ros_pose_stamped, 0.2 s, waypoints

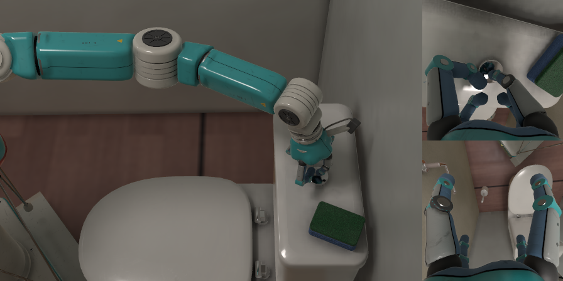R 419 19 259, 0 0 -100, 0 100 0, 126, tips 0 -73 123, 72 0 123, 0 72 123, -72 0 123. L 558 676 26, 25 11 -96, 92 27 27, 6, tips 0 0 123, 19 0 91, 0 -19 91, -19 0 91. Camera 924 192 1125, -44 28 -85, 62 78 -6
right_pose: {position: {x: 0.4185, y: 0.0188, z: 0.2585}, orientation: {x: 0.001, y: -1.000, z: 0.000, w: 0.001}}
right_gripper: {position: 0.1261}
right_thumb: {thumb_x: 0.0000, thumb_y: -0.0725, thumb_z: 0.1232}
right_index: {index_x: 0.0724, index_y: 0.0000, index_z: 0.1233}
right_middle: {middle_x: 0.0000, middle_y: 0.0724, middle_z: 0.1233}
right_ring: {ring_x: -0.0724, ring_y: 0.0000, ring_z: 0.1233}
left_pose: {position: {x: 0.5579, y: 0.6761, z: 0.0257}, orientation: {x: 0.592, y: 0.794, z: 0.120, w: 0.070}}
left_gripper: {position: 0.0058}
left_thumb: {thumb_x: 0.0000, thumb_y: 0.0001, thumb_z: 0.1233}
left_index: {index_x: 0.0190, index_y: 0.0000, index_z: 0.0915}
left_middle: {middle_x: 0.0000, middle_y: -0.0190, middle_z: 0.0914}
left_ring: {ring_x: -0.0189, ring_y: 0.0000, ring_z: 0.0912}

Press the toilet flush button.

right_pose: {position: {x: 0.4180, y: 0.0187, z: 0.2586}, orientation: {x: 0.001, y: -1.000, z: 0.000, w: 0.000}}
left_pose: {position: {x: 0.5574, y: 0.6759, z: -0.0011}, orientation: {x: 0.592, y: 0.794, z: 0.119, w: 0.070}}
left_gripper: {position: 0.0056}
left_thumb: {thumb_x: 0.0000, thumb_y: -0.0010, thumb_z: 0.1238}
left_index: {index_x: 0.0194, index_y: 0.0000, index_z: 0.0920}
left_middle: {middle_x: 0.0000, middle_y: -0.0191, middle_z: 0.0913}
left_ring: {ring_x: -0.0192, ring_y: 0.0000, ring_z: 0.0917}
